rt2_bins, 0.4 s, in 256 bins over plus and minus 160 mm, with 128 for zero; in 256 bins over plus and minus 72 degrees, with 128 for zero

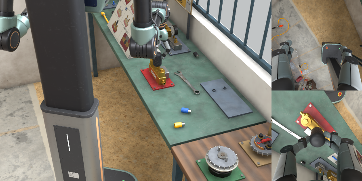R 368 -249 131, 0 1 -100, 16 99 1, 33, tips 0 -25 145, 12 25 146, -12 25 146. L 332 269 195, 25 8 -97, -1 -100 -8, 126, tips 0 75 145, 12 -74 147, -12 -74 147. Base. Camera -1138 -524 1043, 78 20 -59, 24 -97 -1

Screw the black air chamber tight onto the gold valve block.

0 127 128 125 128 128 128 218 128 128 128 128 128 128 128 128 128 128 128 128 128 128 128 0 128 128 128 128 128 128 128 128 128 128 128 128
